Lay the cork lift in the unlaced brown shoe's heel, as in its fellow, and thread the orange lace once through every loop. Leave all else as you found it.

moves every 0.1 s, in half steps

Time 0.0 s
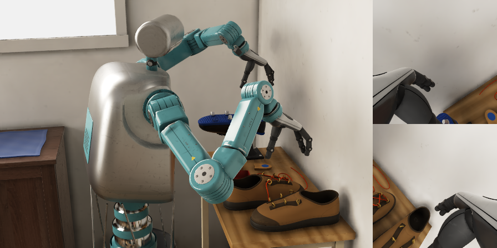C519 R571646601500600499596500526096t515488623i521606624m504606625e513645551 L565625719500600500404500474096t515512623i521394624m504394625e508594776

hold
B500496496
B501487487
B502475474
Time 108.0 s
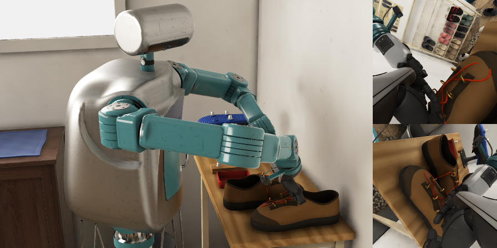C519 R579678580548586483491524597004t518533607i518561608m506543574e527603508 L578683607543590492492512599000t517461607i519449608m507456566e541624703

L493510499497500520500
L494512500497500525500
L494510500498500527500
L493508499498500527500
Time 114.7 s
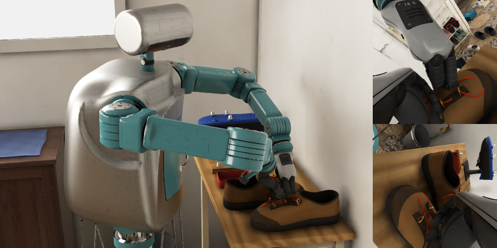C519 R567682599557581487485526596004t518533607i518561608m506543574e530609516 L574686606508600498486503599000t517461607i519449608m507456566e547618697

R507522558506502494500
R508520548504502496500
R508518531
R510516516501500499500
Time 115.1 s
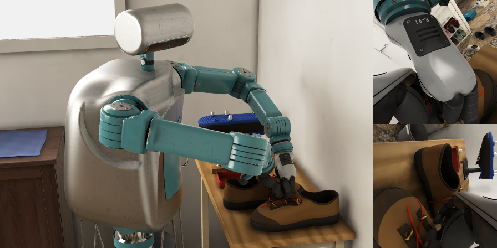C519 R569686607559580488487524596004t518533607i518561608m506543574e531615524 L574686606508600498486503599000t517461607i519449608m507456566e547618697

R508514506
R507508499
R501504499e501496501
hold
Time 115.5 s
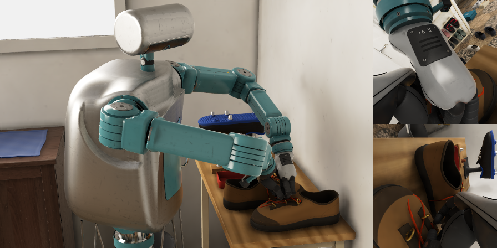C519 R570687607559580488487524596004t518533607i518561608m506543574e531616525 L574686606508600498486503599000t517461607i519449608m507456566e547618697

R500500500
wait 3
Rt500502500i500497500
R501502499t500504499i500495500
hold
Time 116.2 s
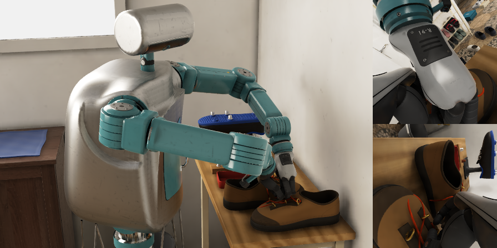C519 R570687607559580488487524596001t518534607i518559608m506543574e531615526 L574686606508600498486503599000t517461607i519449608m507456566e547618697

R500502500t500503500i501495500
Ri501495500
Ri501495500
Rt500502500i500496500
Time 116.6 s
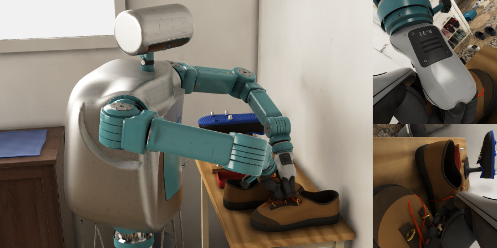C519 R570688607559580488487524596000t518537607i519553608m506543574e531616526 L574686606508600498486503599000t517461607i519449608m507456566e547618697

Rt500504500i500495499
Ri501495498
Rt500505499
Rt500502498i500498498
Rt500504497i500496497m500500498
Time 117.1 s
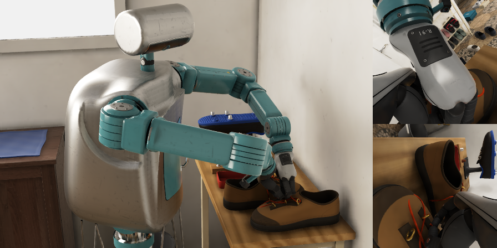C519 R570688607559580488487524596000t518539607i519551608m506543574e531615526 L574686606508600498486503599000t517461607i519449608m507456566e547618697

Rt501505497i501495497m500500497
Rt500504498i501497498m500500497 Lt501497498i501503497m500500501
Rm500500497 Lt501501499i500498499m500501503
Rm500500497 Lt501504499i499493499m500501504
Rm500500497 Lt501506500i499491500m500500503
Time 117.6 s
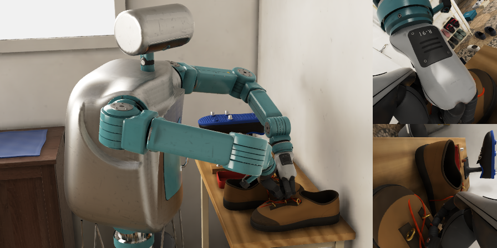C519 R570688607559580488487524596000t518539607i520551608m507544569e531616526 L574686606508600498486503599000t518463606i519444607m507457570e547618697

Lt500505500m500500502
Rm500500498 Lm500500502
Ri500496498 Lm500500502
Lm500500503
R500498500 L500498500
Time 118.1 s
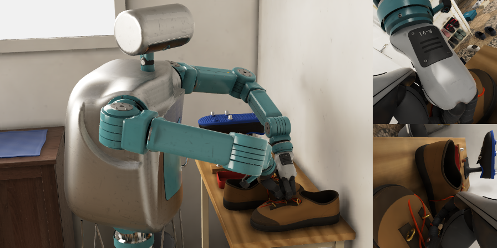C519 R570688607559580488487524596000t518539607i519551608m507544567e531616526 L574686606508600498486503599004t518467606i518439608m507457573e547618697

R500494500m500501499 L500492500
R494490500501500501500 L499484501e501486501
R487486498503500506500 L496478501500500503500
R479488498506498514500 L490480501500500511500
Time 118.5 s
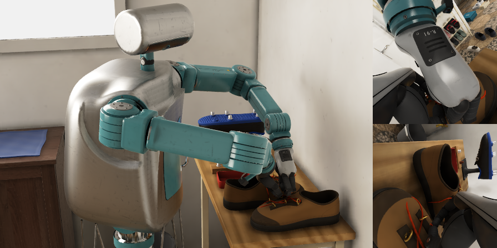C519 R568685607557582490486522597000t518539607i519551608m507545566e531614525 L573682606506600498486503599004t518467606i518439608m507457574e547615697

R470492495510498524500m500500501 L482490498498500521500
R463496497511498531500 L476498498498500530500
R459498495512498533500 L470504498498500535500
R459500495512498533500 L466506500497500537500
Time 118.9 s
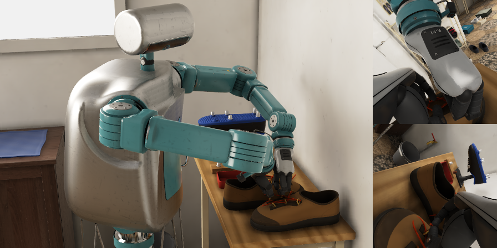C519 R559685607538592498481510598000t518539607i519551608m507544567e531612521 L567682606485599496486501599004t518467606i518439608m507457574e548616696

R462500495512498533500m500500499 L465508498497500537500
R469500497511498528500 L467508498498500533500
R476500498508498520500 L473510498498500524500
R484500498504500513500 L477512497498500516500
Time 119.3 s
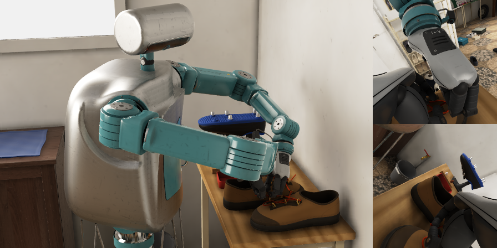C519 R553685606522598505479500598000t518539607i519551608m507544566e529614517 L560684606465593495486500599004t518467606i518439608m507457574e547620695

Rt500504498m500500499 L482514498
L486514500
Rt500505498 L489510500
Rm500500499 L493506499
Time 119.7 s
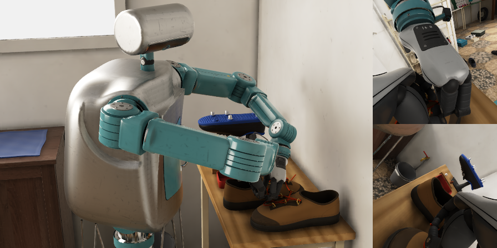C519 R552685606520598505479499598000t518539607i519551608m507544565e529615517 L557686605463593495486500599004t518467606i518439608m507457574e547621695

hold
Rt500505497i501495497
Rm500500499
hold
Lt500498501i500503500
L500502500t500495501i500505500
Rm500501499 Lt500496500i500505500
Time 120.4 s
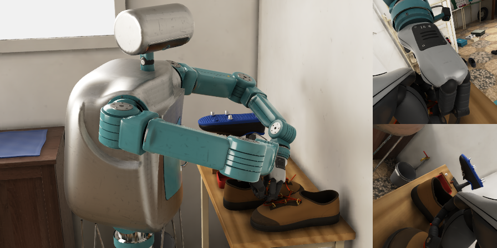C519 R552685606520598505479500598000t518539607i519550608m507544563e529615517 L557686605463593495486500599001t518465607i518441608m507457574e547622695

L500502500t500497500i501505500
Li501505500
Rt501506497i501495497 Lt500499500i501505500
Lt500498500i501505499
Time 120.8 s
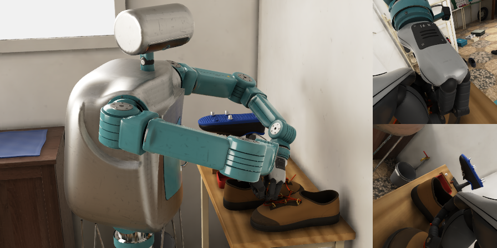C519 R552685606520598505479500598000t518539607i519550608m507545563e529615517 L557687605463593495486500599000t518463607i519447609m507457574e547622695

Lt500496499i501505498
Lt500495499i500505498
Lt500500499i500501499
Lt500497498i500503498
Ri501493496 Lt500495497i501505496m500500497
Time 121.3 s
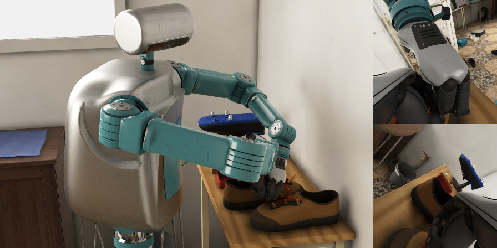C519 R552685606520598505479500598000t517539607i519551608m507545563e529615517 L557687605463593495486500599000t518462607i519449608m507457574e547622695

Lt501493497i501507496
Lt501493497m500500497
Lm500500497
Rt501505497i501495496m500499501 Lm500500497
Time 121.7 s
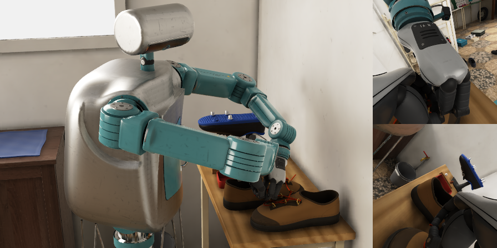C519 R552685606520598505479500598000t517539607i519551609m507545563e529615517 L557687605463593495486500599000t518460606i519450608m507456570e547622695

Rt500501498i500501498m500498504 Lm500500497
Rt500496499i499507499m499500506 Lm500500497
Rt500494500i499509500m499499506 Lm500500497
Rt501493501i499508501m500500504 Lm500500497
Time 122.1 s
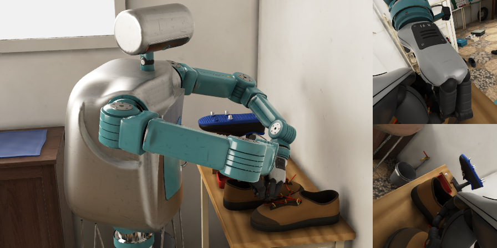C519 R552685606520598505479500598001t517535606i518559608m506544569e529615517 L557687605463593495486500599000t518460606i519450608m507456566e547622695

Rt500496501 Lm500500497
Rt500499500i500501500m500500502 Lm500499498
Rm500500502
R497500500m500500502 Lm500499499
R493500499m500500502e501494499
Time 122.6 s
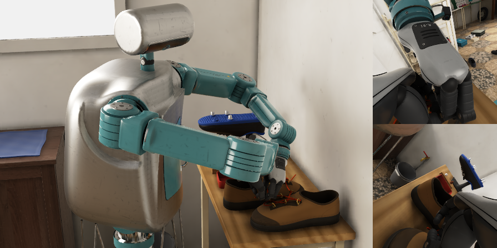C519 R552685606520598505479500598004t517533606i518561608m506544572e529615517 L557687605463593495486500599000t518460606i519450608m507455563e547622695

R489498494m500500502e500490492 L500500500501498499500e503490500
R482496487m500500502e496488482 L504496499500496494500
R476492479e493488476 L507494496502494487500
R476486473e490486470 L511492494506492480500
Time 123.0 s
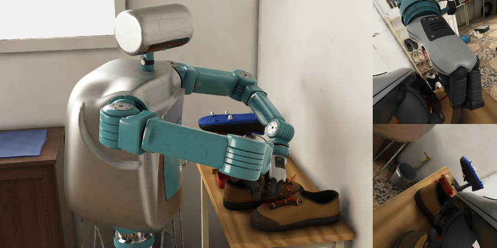C519 R548684603520598505479500598004t517533606i518561608m506544574e529613514 L558686605469595495482500598000t518460606i519450608m507455563e547620696

R483484472e490486470 L516488493507490476500
R492486474e490488473 L520486492506488472500
R502490479500498500500 L520486492506488469500
R511492483501494499500 L520484489507488468500
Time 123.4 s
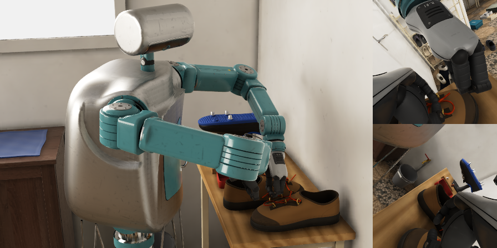C519 R547681598521598505478499598004t517533606i518561608m506544574e527610508 L562683603490599498474499597000t518460606i519450608m507455563e548615696

R526496478504490496500 L520486489507486468500
R543494466506486494500 L521486487507486468500
R558492454507482490500 L520486489507486468500
R568490444507476487500 L520486489507486468500
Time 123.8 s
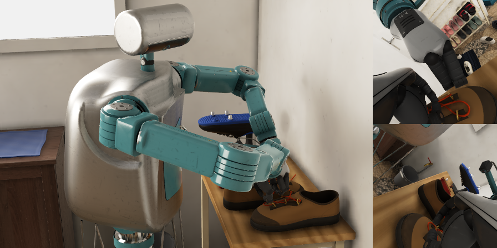C519 R557680591525596512467497595004t517533606i518561608m506544574e524614503 L568680601513599503465501593000t518460606i519450608m507455563e549616694

R574490438509474486500 L520490489506488469500
R577488438510472487500 L518494490504490473500
R573490443510474487500e497518503 L514500494504490479500
R566490450509478486500e504508510 L507506496503494486500
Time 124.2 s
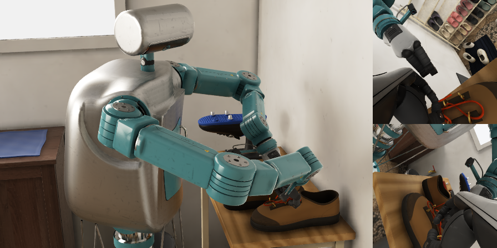C519 R572677579530592524450494586004t517533606i518561608m506544574e521620502 L571679600529595508458505591000t518460606i519450608m507455563e551619690

R553492459506482489500 L504510499
R534496472503488492500 L501510499501500496500
R520498486501494496500 L500506500
L500502500500500500500
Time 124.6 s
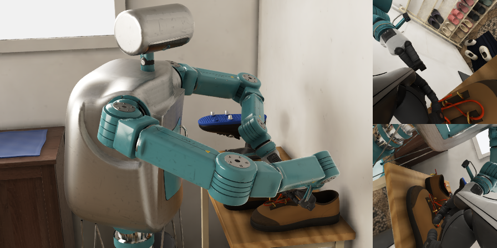C519 R579676574532590529443494582004t517533606i518561608m506544574e522621504 L572681599532594509458505591000t518460606i519450608m507455563e551621689

hold
hold
hold
L499502499504504499500
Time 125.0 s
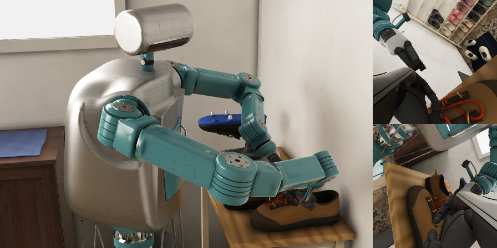C519 R579676574532590529443494582004t517533606i518561608m506544574e522621504 L572681600531595509458505591000t518460606i519450608m507455563e550621689

L499502499507510496500
L497504497511514494500
L497506497511516494500e509486489
L497508497507512496500
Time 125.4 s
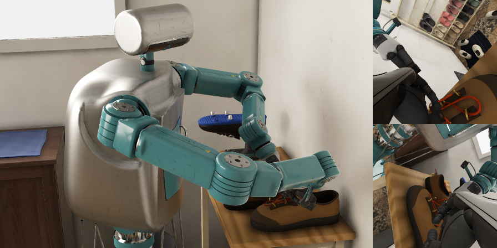C519 R579676574532590529443494582004t517533606i518561608m506544574e522621504 L572682599536592513467500595000t518460606i519450608m507455563e552619687

L499506499504506499500
hold
hold
L499504499508496503500
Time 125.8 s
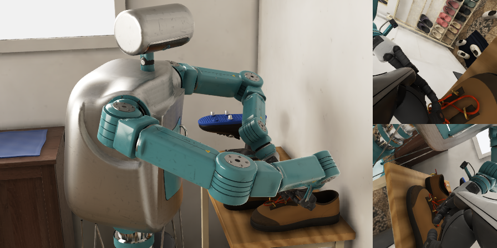C519 R579676574532590529443494582004t517533606i518561608m506544574e522621504 L571683599536592514468498595000t518460606i519450608m507455563e552619686

L500506497515492507500
L500506497514494506500
L499504499
R500500500 L496504499
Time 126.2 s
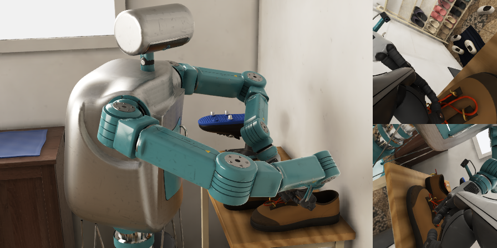C519 R579676574532590529443494582004t517533606i518561608m506544574e522621504 L571684599533592522465490593000t518460606i519450608m507455563e554618681

L496506499
L494506497
L493508499
L492510500499500504500
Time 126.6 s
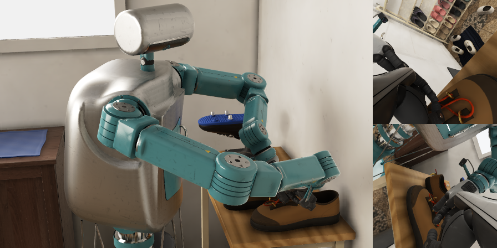C519 R579676574532590529443494582004t517533606i518561608m506544574e522621504 L570685598532592522466490593000t518460606i519450608m507455563e554619681

L492510500496500507500
L493510499496500510500
L493510499496500510500
L492510497496500510500
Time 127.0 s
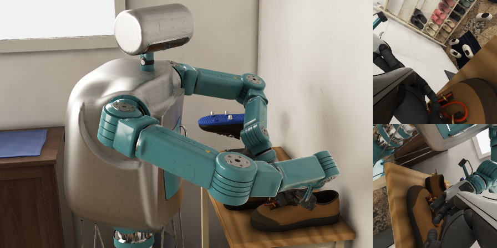C519 R579676574532590529443494582004t517533606i518561608m506544574e522621504 L568687598526595519466490594000t518460606i519450608m507455563e553620682

L492510497496500510500
L494508497
L496504499499500504500
hold
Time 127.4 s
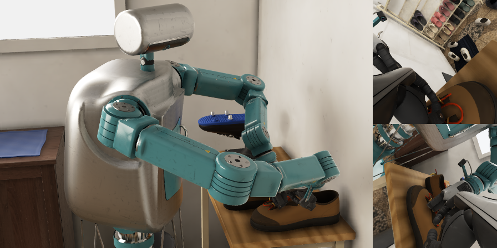C519 R579676574532590529443494582004t517533606i518561608m506544574e522621504 L566689598522596517467491594000t518460606i519450608m507455563e553621682

hold
hold
R490510501504500499500
R477522503509500497500
R459540504517498495500
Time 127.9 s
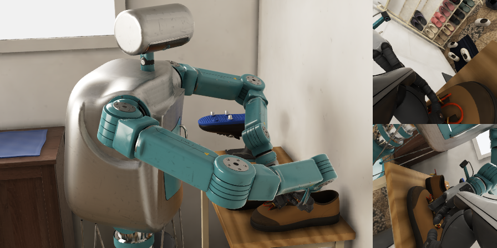C519 R577678574533589531443492582004t517533606i518561608m506544574e520623502 L566689598522596517467491594000t518460606i519450608m507455563e553621682

R443554508524498493500
R438556516526500495500
R443546525524504493500e454548476
R454526542518508493500e469532486
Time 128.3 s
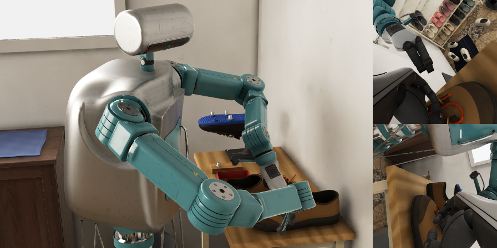C519 R565688578538581546443481580004t517533606i518561608m506544574e511634496 L566689598522596517467491594000t518460606i519450608m507455563e553621682

R467508555511510494500
R475498563507512496500
R480496562506512497500
R488498551506510497500
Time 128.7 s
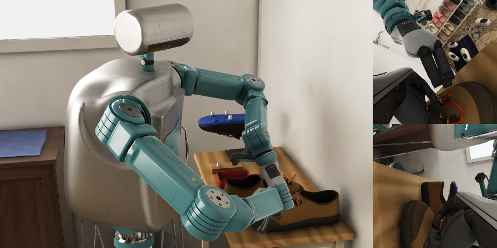C519 R560689590544577547449478583004t517533606i518561608m506544574e509638497 L566689598522596517467491594000t518460606i519450608m507455563e553621682

R498500538504508499500
R507506524 L500502500
R513508516
R511508509
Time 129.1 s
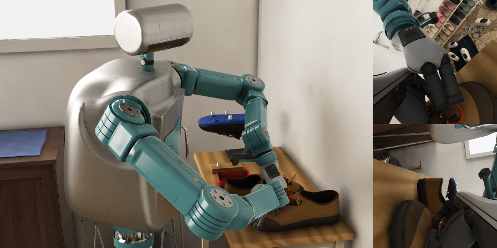C519 R561690596546575547452477585004t517533606i518561608m506544574e511639500 L566689598522596517467491594000t518460606i519450608m507455563e553621682

R507506504
R503502503
hold
Lt500496498i501504498
Lt500497499i500503499m500500501
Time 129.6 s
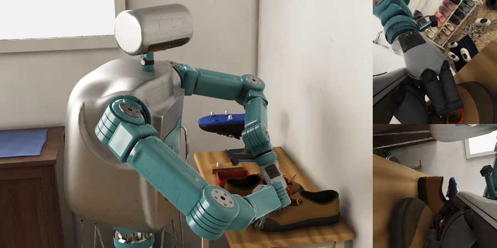C519 R562690597546575547452477585004t517533606i518561608m506544574e511640501 L566689598522596517467491594000t518460607i519450608m507455563e553621682

Li500503498m500501502
Lm500501503
Rt500504500i500495500
hold
R501502501t500504500i500495500 Lm499500501
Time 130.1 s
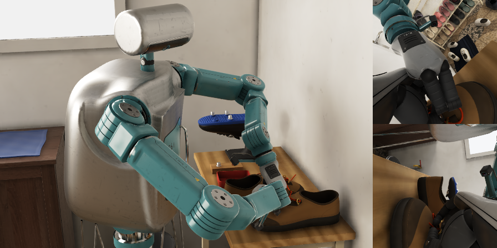C519 R562690597546575547452477585000t517536606i518558608m506544574e511640501 L566689598522596517467491594000t518460607i519450608m507456566e553621682

Ri501495500
Ri501495500
Rt500502500i501495500 Lm500500501
Rt500502500
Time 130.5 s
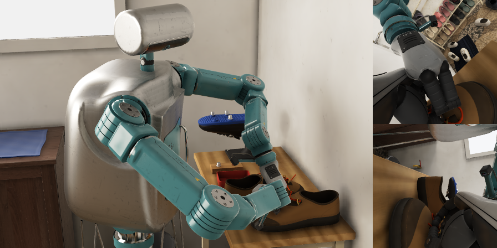C519 R562690597546575547452477584000t518538606i519553608m506544574e511640501 L566689598522596517467491594000t518460607i519450608m506456566e553621682

Rt500503500
Rt500504500i500496499
Rt500504500
R501504501t500502500i500498500
Rt501502499i501498499
Rt501504497i501495497m500500497
Rt501506496i501494496
